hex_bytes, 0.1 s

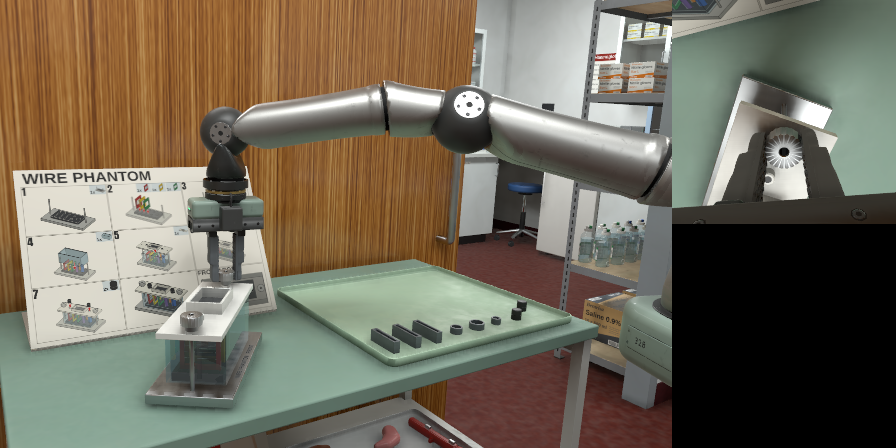R -168 261 897, 0 100 0, 92 0 40, 25. Base. Camera 1242, 1 19 98, 100 -4 0

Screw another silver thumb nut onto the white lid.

80D7FD8027FE7FFA8DFF6800800800
